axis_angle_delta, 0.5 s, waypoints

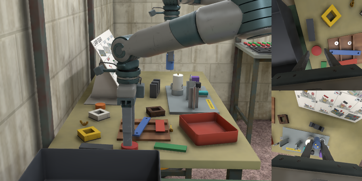R 547 -197 170, 1 0 -100, 6 -100 0, 34. L 699 358 47, 0 0 -100, -5 -100 0, 66. Base. Camera 645 1239 454, 4 -96 -29, -100 -4 0

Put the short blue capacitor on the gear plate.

right position: -3.0 -4.7 -6.1; rotation: 0.00 0.02 1.00 35.6; gripper: 3.1
left position: 0.0 0.0 0.0
base: 0.0 0.0 0.0
